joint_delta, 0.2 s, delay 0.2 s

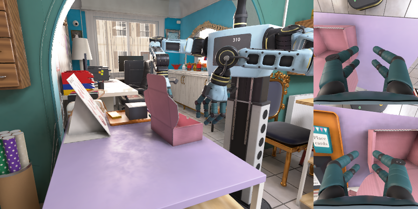R joints 105 58 -120 125 87 -64 -15, 390 -182 917, 4 11 -99, 17 98 12, 29, tips 18 -23 131, 19 23 131, -19 23 131, -19 -23 131. L joints 62 52 -70 114 80 -80 -44, 437 135 931, 3 -27 -96, 20 95 -25, 31, tips 19 23 131, 19 -23 131, -19 -23 132, -19 23 131. Torso joints 721. Base. Camera 949 536 1130, -57 -79 -23, -81 58 -1

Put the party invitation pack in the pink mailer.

R536523510553501443530501i500500500m500500499r500500500 L500499500498500500499500t500500500i500500500m500500500r500500500 B500500500
